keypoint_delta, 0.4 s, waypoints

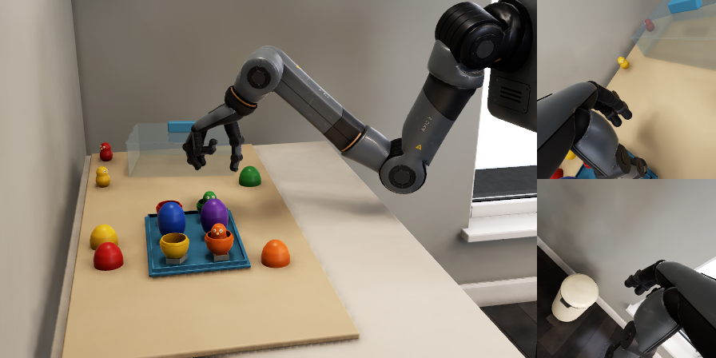R 608 396 1736, 0 100 0, -36 0 93, 96, tips 17 -13 122, 29 106 123, 6 107 125, -18 107 121. L -107 454 1342, 0 100 -1, 95 0 -32, 57, tips 17 -10 123, 27 -83 125, 6 -84 125, -13 -41 66. Base. Camera 1386, 0 34 94, 100 1 0

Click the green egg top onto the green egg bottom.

R500500500t500500500i500500500r500500500 L562533649494500498505500503t500500500i500499500m500500499r500500500 B500500500
